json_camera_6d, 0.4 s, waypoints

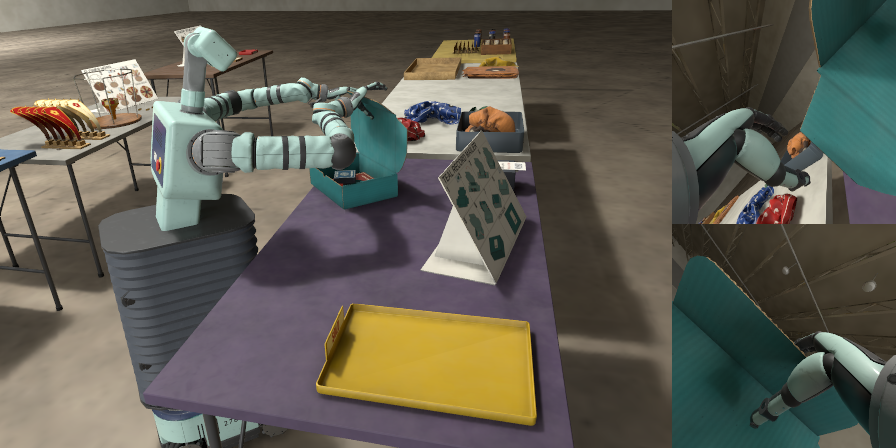R 135 -400 1760, 80 20 56, 35 -92 -19, 81, tips 13 -11 103, 18 89 104, 3 89 105. L 73 -440 2004, 69 64 34, -72 64 27, 57, tips 13 -5 104, 18 -74 105, 4 -74 105. Base. Camera 698, -6 -90 -43
{"right": {"position": [0.135, -0.400, 1.760], "rotation": [-0.479, -0.348, 0.806, 0.354, -0.917, -0.185], "gripper": 0.081, "thumb": [0.013, -0.011, 0.103], "index": [0.018, 0.089, 0.104], "middle": [0.003, 0.089, 0.105]}, "left": {"position": [0.073, -0.440, 2.004], "rotation": [0.049, 0.430, -0.901, -0.720, 0.640, 0.266], "gripper": 0.057, "thumb": [0.013, -0.005, 0.104], "index": [0.018, -0.074, 0.105], "middle": [0.004, -0.074, 0.105]}, "base": [0.000, 0.000, 0.000]}

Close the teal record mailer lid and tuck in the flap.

{"right": {"position": [0.140, -0.394, 1.747], "rotation": [-0.480, -0.348, 0.805, 0.365, -0.914, -0.178], "gripper": 0.081, "thumb": [0.013, -0.008, 0.104], "index": [0.018, 0.083, 0.105], "middle": [0.003, 0.086, 0.105]}, "left": {"position": [0.073, -0.439, 2.005], "rotation": [0.050, 0.430, -0.901, -0.720, 0.640, 0.266], "gripper": 0.057, "thumb": [0.013, -0.004, 0.104], "index": [0.018, -0.074, 0.105], "middle": [0.004, -0.075, 0.105]}, "base": [0.000, 0.000, 0.000]}
